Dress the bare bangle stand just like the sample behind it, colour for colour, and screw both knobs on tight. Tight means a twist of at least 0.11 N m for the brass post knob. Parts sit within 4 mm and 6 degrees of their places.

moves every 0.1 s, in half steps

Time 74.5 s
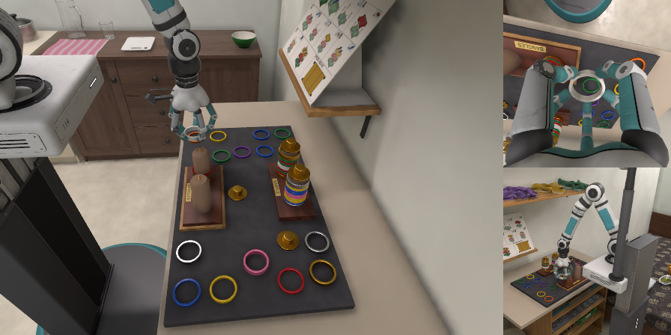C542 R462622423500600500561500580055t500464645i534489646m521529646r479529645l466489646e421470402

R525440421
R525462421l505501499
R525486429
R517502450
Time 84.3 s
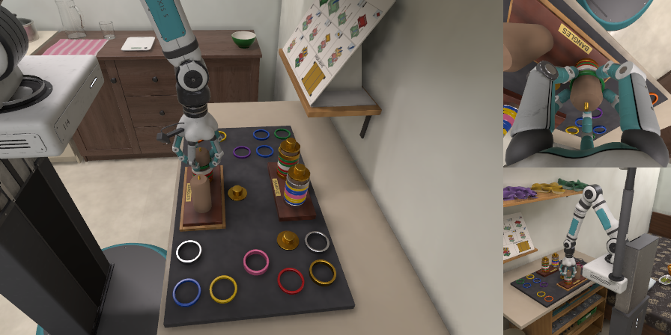C542 R469633404500600500519500598055t500465647i534489646m521529647r479529646l465489646e433476394

R498508497m501500500
Rt500499500i501500500m501501500r499501500l499500500
Rt500499500i502499500m501501500r499501500l499499500
Rt500497500i503499500m502503500r498503500l497499500
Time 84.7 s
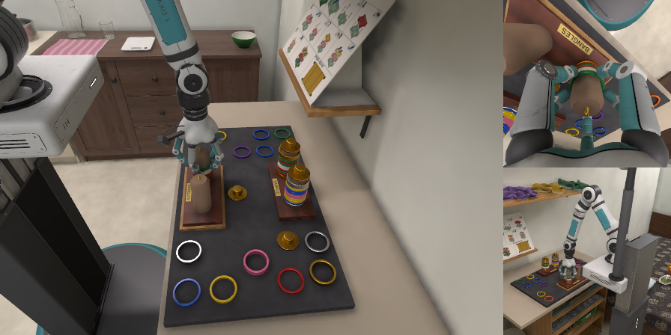C542 R469634404500600500519500598058t500463647i535489646m522530647r478530646l464489646e434476394

Rt500496500i503499500
Rl498499500
R499494498m501501500r499501500
R499476498
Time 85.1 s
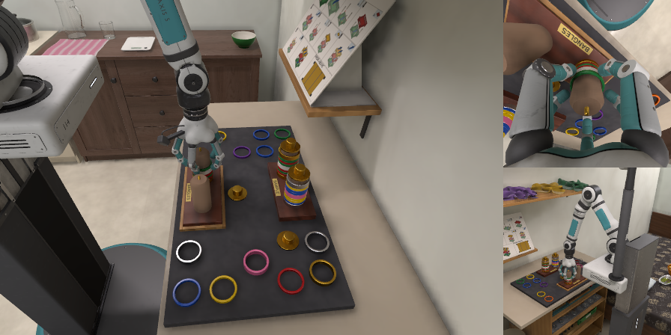C542 R469634404500600500519500598064t500460647i538488646m524533647r477532646l462488646e434476394

R498454497
R498428489r499501500
R496410476
R495418446
